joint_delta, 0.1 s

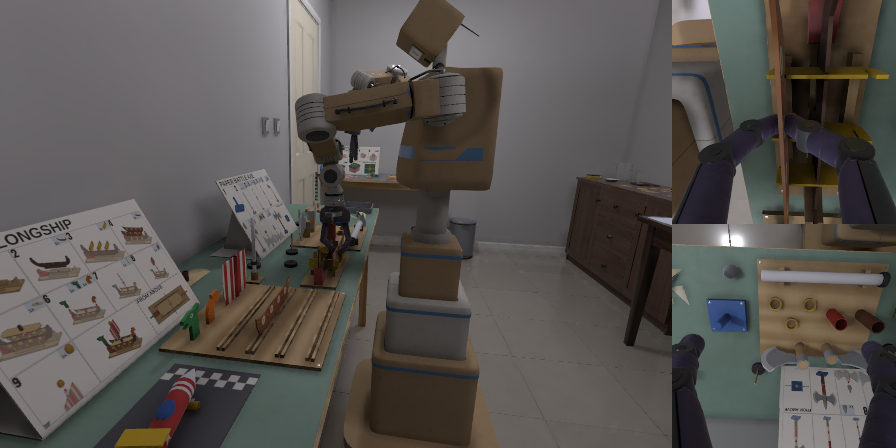R joints 145 52 -132 127 -75 27 67, 307 -352 314, 0 0 -100, 0 100 0, 126, tips 0 -74 146, 0 74 147. L joints 83 12 -113 104 -66 -9 2, 290 125 65, -6 -2 -100, 100 1 -6, 0, tips 0 6 145, 0 -7 146. Torso joints 534. Base. Camera 113 1166 423, 17 -95 -25, -98 -18 2

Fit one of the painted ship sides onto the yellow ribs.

Ri500500500 L500501500502501500500500t500478487i500534477 B500500500
